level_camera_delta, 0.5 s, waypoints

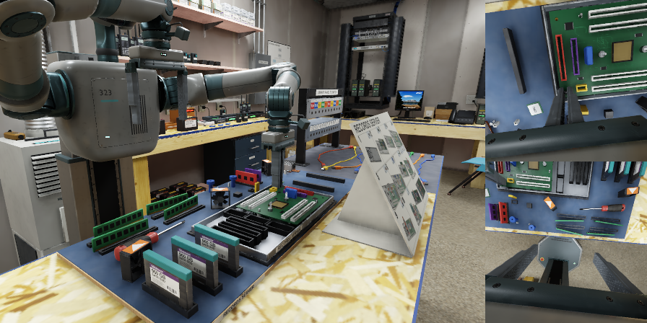R -209 70 745, 0 100 0, -63 0 -78, 128. L 108 285 851, 0 100 0, -56 0 -83, 7. Camera 325, 0 24 97, 100 0 0

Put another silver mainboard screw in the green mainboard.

R500500501 L500498501500500500515
